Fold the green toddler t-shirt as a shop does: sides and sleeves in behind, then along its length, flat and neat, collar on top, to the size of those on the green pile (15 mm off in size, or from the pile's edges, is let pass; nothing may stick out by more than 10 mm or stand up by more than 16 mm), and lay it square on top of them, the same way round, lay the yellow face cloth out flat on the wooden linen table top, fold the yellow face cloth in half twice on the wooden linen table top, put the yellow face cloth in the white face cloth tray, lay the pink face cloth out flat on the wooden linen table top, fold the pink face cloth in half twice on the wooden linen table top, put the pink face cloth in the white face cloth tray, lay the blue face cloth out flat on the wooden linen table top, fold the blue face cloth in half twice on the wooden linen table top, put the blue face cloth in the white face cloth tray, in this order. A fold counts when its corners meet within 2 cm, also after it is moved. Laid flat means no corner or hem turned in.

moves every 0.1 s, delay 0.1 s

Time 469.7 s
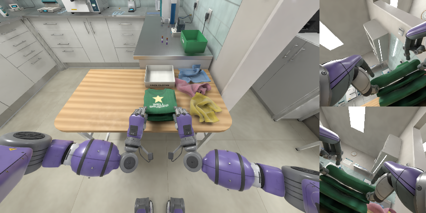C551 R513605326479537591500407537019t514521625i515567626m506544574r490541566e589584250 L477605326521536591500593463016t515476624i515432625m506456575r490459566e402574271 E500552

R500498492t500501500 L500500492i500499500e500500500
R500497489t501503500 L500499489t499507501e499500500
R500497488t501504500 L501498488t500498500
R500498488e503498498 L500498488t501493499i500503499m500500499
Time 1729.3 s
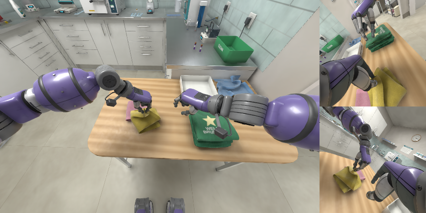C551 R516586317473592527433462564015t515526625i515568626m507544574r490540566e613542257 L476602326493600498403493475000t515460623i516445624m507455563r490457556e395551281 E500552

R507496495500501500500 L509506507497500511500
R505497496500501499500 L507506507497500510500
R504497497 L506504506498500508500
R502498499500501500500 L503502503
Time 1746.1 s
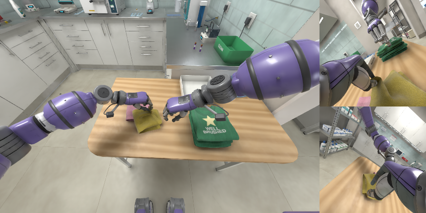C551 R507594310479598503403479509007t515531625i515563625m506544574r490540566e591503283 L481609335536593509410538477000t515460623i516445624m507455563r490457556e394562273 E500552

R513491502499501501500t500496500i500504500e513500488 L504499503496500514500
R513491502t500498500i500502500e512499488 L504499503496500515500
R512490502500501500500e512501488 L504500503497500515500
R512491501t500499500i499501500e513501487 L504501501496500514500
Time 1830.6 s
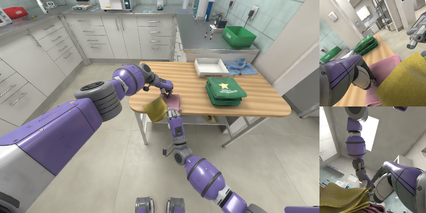C551 R505612332476518596496402517021t515521624i515572625m506544573r490540565e560603228 L507619366517598503402517487000t513459624i517451625m506455563r490457556e453554299 E500552

R498494511492498498500t500502500i500498500
R498494511492499498500t500507499i500493499m500500498r500500498 L499502500
R498494511492499498500t500499500i500500501m500500501r500500501
R498494511493498498500t500504500i500496500m499500500r500500499
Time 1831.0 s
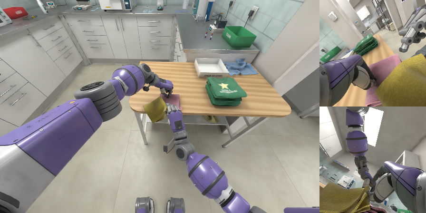C551 R504610337475529592492404528015t515526624i515567625m506544573r490540565e561603227 L507619366517598503402517487000t513459624i517451625m506455563r490457556e453554299 E500552

R497495511494498498500t500499500i500502500m500500502r500500501
R497498510496498499500t500501501i500500499
R497500510496499499500i500501500
R498500511497499499500
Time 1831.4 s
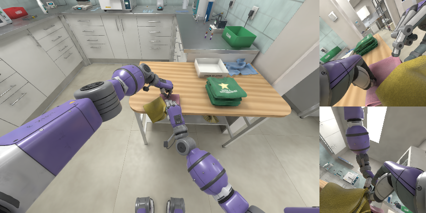C551 R503609341473537589489407536015t515525625i515568625m506543574r490540566e558603228 L507619366517598503402517487000t513459624i517451625m506455563r490457556e453554299 E500552

R497499510497499499500t500504499i500496500m500500499 L499503500
R497500511496499499500t500501499i500499500m499500500
R497500511496499499500m499500500
R497500510497499499500t500499500m500500501
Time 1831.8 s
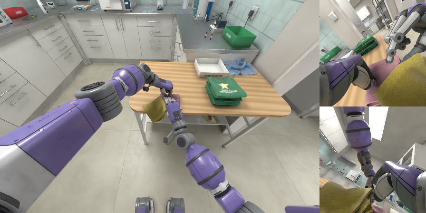C551 R502609345472542586487409540013t515527624i516567625m506543574r490540566e555604230 L507620366517598503402517487000t513459624i517451625m506455563r490457556e454554299 E500552

R498502506498499499500
R500504503
R500506501
R500505501
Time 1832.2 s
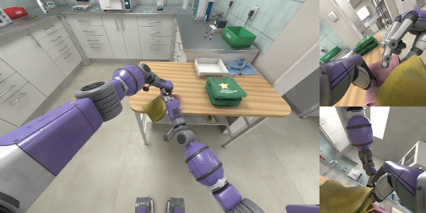C551 R502610347472544585486410542014t515527624i516568625m506543575r490540566e555604232 L507620366517598503402517487000t513459624i517451625m506455563r490457556e454554299 E500552

R500504500t500500501
Rt500499501
R500501500
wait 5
R500501501
Rt500498500
R500501500
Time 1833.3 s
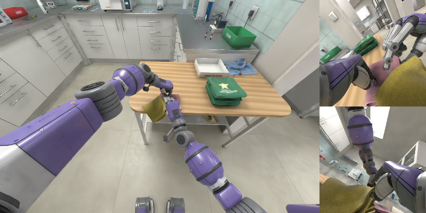C551 R502611347472544585486410542014t515527625i516568625m506543575r490540566e555604232 L507620366517598503402517487000t513459624i517451625m506455563r490457556e454554299 E500552

R500501500
hold
Rt500499499
R500501500
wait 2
R499501501t500498501
hold
R500501501
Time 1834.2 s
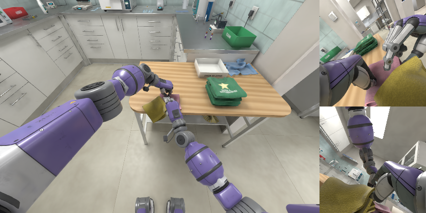C551 R501612347472544585486410542014t515526624i516568625m506543575r490540566e556603232 L507620366517598503402517487000t513459624i517451625m506455563r490457556e454554299 E500552

R500501500
hold
R500501500
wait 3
R500502501
R500503501t501499501
R500503500
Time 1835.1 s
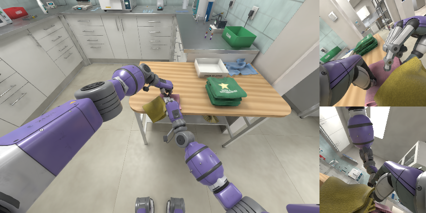C551 R502612347472544585486410542014t515527624i516568625m506543575r490540566e556603233 L507620366517598503402517487000t513459624i517451625m506455563r490457556e454554299 E500552

R500503500
R499504500t500497501
R499504501
R500503501
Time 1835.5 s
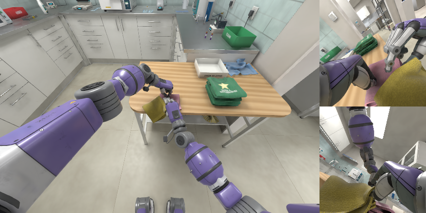C551 R501613347472544585486410542012t515528625i516568625m506543575r490540566e556603233 L507620366517598503402517487000t513459624i517451625m506455563r490457556e454554299 E500552

R500503501t500495500
R500503500
R500504500
R500504501t500494501
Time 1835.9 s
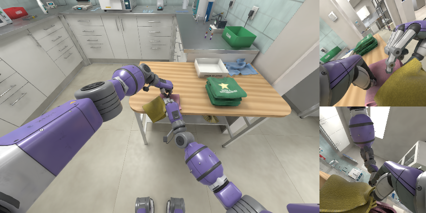C551 R501614347472544585486410542012t515529624i516568625m506543575r490540566e556603233 L507620366517598503402517487000t513459624i517451625m506455563r490457556e454554299 E500552

R500500501t500493501 L500500500
Rt500492501
Rt500492501
Rt500492501
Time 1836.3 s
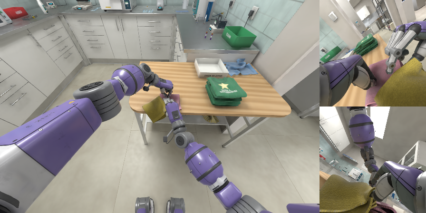C551 R501614347472544585486410542013t515527624i516568625m506543575r490540566e556603233 L507619366517598503402517487000t513459624i517451625m506455563r490457556e453554299 E500552

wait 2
R500501499
Rt501492501
R500502498t501492502
R500502498
R500502497
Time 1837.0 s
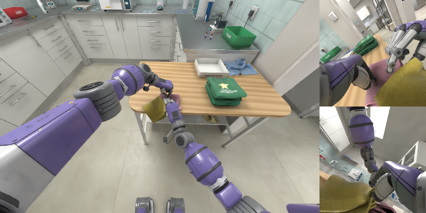C551 R501614346472544585487410542014t515526624i516568625m506543575r490540566e556603233 L507619366517598503402517487000t513459624i517451625m506455563r490457556e453554299 E500552

R500502497
R500502497
R500502498
R500502498t500493500
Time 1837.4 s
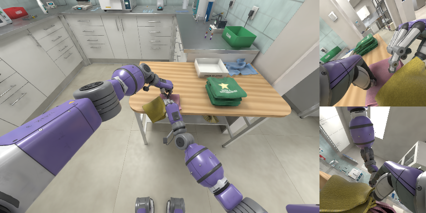C551 R501614345472544585487410542014t515526625i516568625m506543575r490540566e556603232 L507619366517598503402517487000t513459624i517451625m506455563r490457556e453554299 E500552

R500502497
R500502497
R501501497
R501501498
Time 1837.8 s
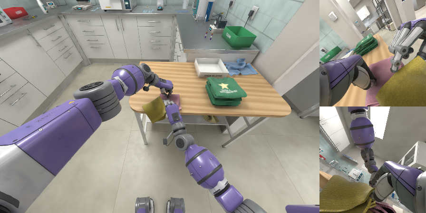C551 R501614344472544585486410542015t515525624i516568625m506543575r490540566e557603231 L507619366517598503402517487000t513459624i517451625m506455563r490457556e453554299 E500552

R500501498
R500501498t500495501
R500501497
Rt501497501
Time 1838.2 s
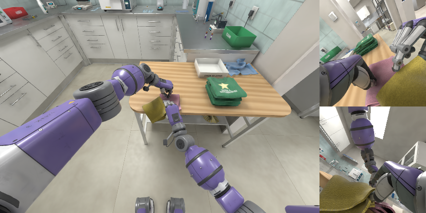C551 R501614343472544585486410542017t514523625i516568625m506543575r490540566e557603230 L507619366517598503402517487000t513459624i517451625m506455563r490457556e453554299 E500552

hold
Rt501499500
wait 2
R500499499
R501498498i499501500
R502498498t501499500
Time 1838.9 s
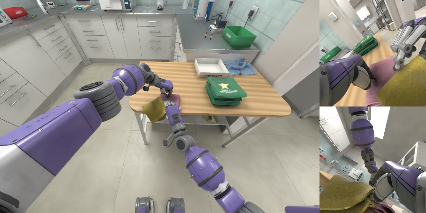C551 R501614343472544585486410542016t515524625i516568625m506543575r490540566e557603229 L507619366517598503402517487000t513459624i517451625m506455563r490457556e453554299 E500552

R503498497
R504498495
R506498494m500500499
R508498493t499501500
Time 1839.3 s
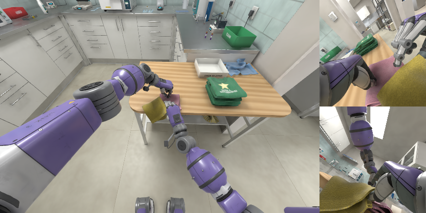C551 R503613341472544585486410542017t516524625i515568625m506543575r490540566e558603227 L507619366517598503402517487000t513459624i517451625m506455563r490457556e453554299 E500552

R508498493
R508498493t499502500
R508499493t500500499i500501500
R509498489499499500500t500499500
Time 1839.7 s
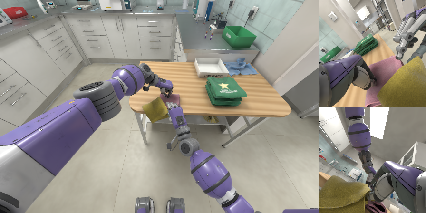C551 R506612338472544585486410542016t515525624i515568625m506543574r490540566e561603223 L507619366517598503402517487000t513459624i517451625m506455563r490457556e453554299 E500552

R510498485497498499500t500498500i500502500
R510498482497497499500
R510498483497497499500t500498500i500502500
R510499483497497499500t500499500
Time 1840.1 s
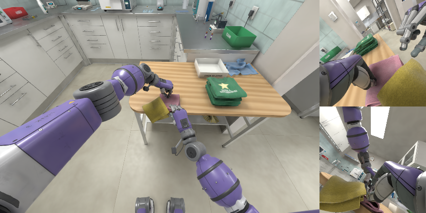C551 R510612332470547583484412544018t515524624i515570625m506543574r490540566e565601218 L507619366517598503402517487000t513459624i517451625m506455563r490457556e453554299 E500552

R509498484497497499500
R505499489
hold
R500500500
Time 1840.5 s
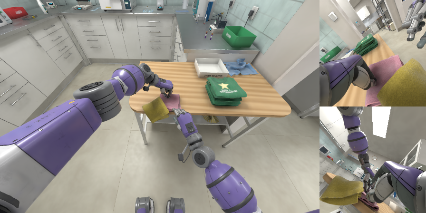C551 R513611326468550580482414547020t515523624i515571625m506543574r490540566e570599213 L507619366517598503402517487000t513459624i517451625m506455563r490457556e453554299 E500552

hold
R500501501501500500500t500498500i500502500
R498506500504501501500
R496511500508502503500t500497500i500502500
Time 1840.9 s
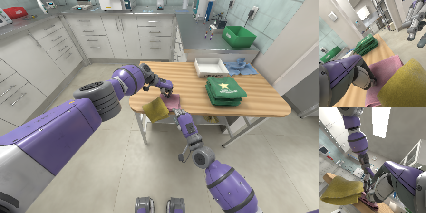C551 R513611326468549581482413546021t515522624i515572625m506543574r490540566e570598213 L507619366517598503402517487000t513459624i517451625m506455563r490457556e453554299 E500552

R494514499510503504500t501497500i500503500
R494515499511503504500
R494515498510503503500t500496500i500503500
R494514499510503503500t500497500
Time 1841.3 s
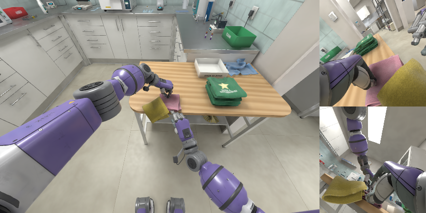C551 R511616326469535588488406533025t515519624i515575625m506543574r490540566e571599218 L507619366517598503402517487000t513459624i517451625m506455563r490457556e453554299 E500552

R494514499510503504500t500496500i500504500
R493514500511503504500t500498500i500502500
R494511503510503503500t500495500i500505500
R495507507508502502500t500498500i500502500
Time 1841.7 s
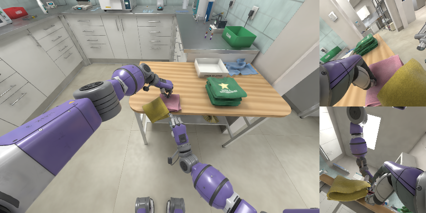C551 R508622326472519594494402518032t515514624i515579625m506543574r490540566e563602226 L507619366517599503402517487000t513459624i517451625m506455563r490457556e453554299 E500552

R495506508507502502500t500495500i500505500
R495506509508503502500t500498500i500502500
R494506509508503502500t500494500i500506500
R494505509507502502500t500498500i500502500
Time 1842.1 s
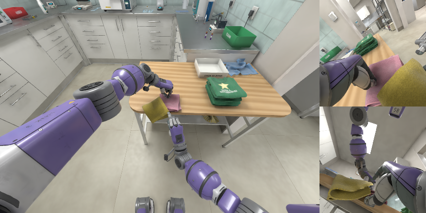C551 R506623329474508596497400508037t515511624i515583625m506543574r490540566e558603231 L507619366517599503402517487000t513459624i517451625m506455563r490457556e453554299 E500552

R496502510504501501500t500496500i500504500
R498500511i500502500
R500499512t500497500i500502500
R500499512t500499500i500499500
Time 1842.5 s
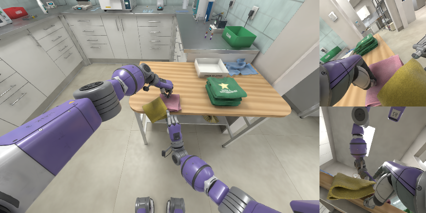C551 R505624333476503597499400503044t515507624i515587625m506543574r490540566e552603238 L507619366517598503402517487000t513459624i517451625m506455563r490457556e453554299 E500552

R500497508t500501500i500499500
R500495504t500503500i500498500
R500493500t500504500i500496500
R500493499t500501500i500498500
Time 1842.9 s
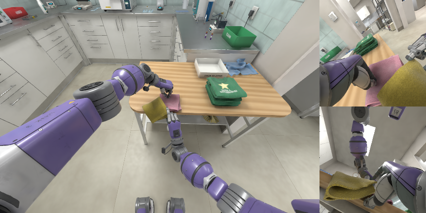C551 R505622336476503597499400503042t515508624i515586625m506543574r490540566e551603240 L507619366517598503402517487000t513459624i517451625m506455563r490457556e453554299 E500552

R500495498t500503500i500497500
R499497497t500507500i500493500m500500498r500500498
R499497495t500501500i500498500m500500501r501500500
R499497495t500505500i500494500m500500499r500500499
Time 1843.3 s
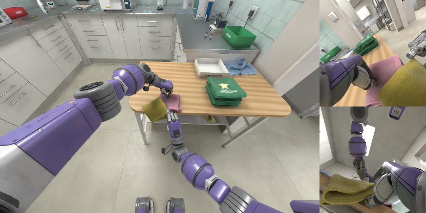C551 R504620334476504597499400503033t515513624i515580625m506543573r490540565e553603237 L507619366517598503402517487000t513459624i517451625m506455563r490457556e453554299 E500552

R500497495t500498500i500503500m500500501r500500501
R500496496t500499500i500502500e505500498
R500496496t500499500
R499495496t500502500i500498500
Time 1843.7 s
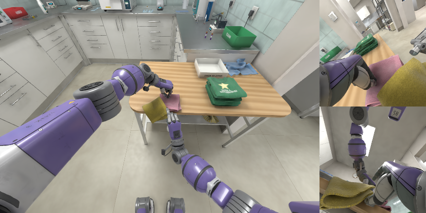C551 R505619333476503597499400503035t515512624i515581625m506543574r490540566e554603236 L507619366517598503402517487000t513459624i517451625m506455563r490457556e453554299 E500552

R499496497t500505500i500495500
R499495498t500502500i500498500
R499496499t500503500i500498500
R499495499t500507499i500493499m500500498r500500498
